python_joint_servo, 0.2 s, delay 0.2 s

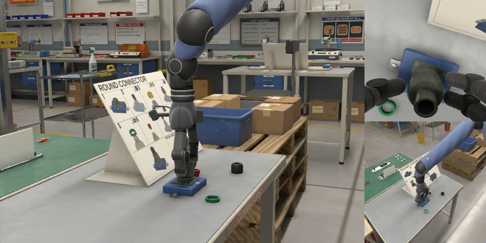R joints 124 9 -130 107 -49 23 -108, 704 37 902, -1 0 -100, 39 -92 0, 54, tips 0 -39 163, 15 37 165, -15 38 165. Torso joints 597. Camera 80 1022 1246, 53 -83 -19, -84 -54 -2
arm.servo_j([2.172, 0.157, -2.268, 1.874, -0.848, 0.410, -1.886])
arm.gripper.move(0.054)
arm.move_thumb(0.000, -0.039, 0.163)
arm.move_index(0.015, 0.037, 0.165)
arm.move_middle(-0.015, 0.038, 0.165)
torso.move(0.597)

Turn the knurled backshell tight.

arm.servo_j([2.227, 0.111, -2.352, 1.877, -0.737, 0.448, -2.559])
arm.gripper.move(0.055)
arm.move_middle(-0.015, 0.037, 0.164)
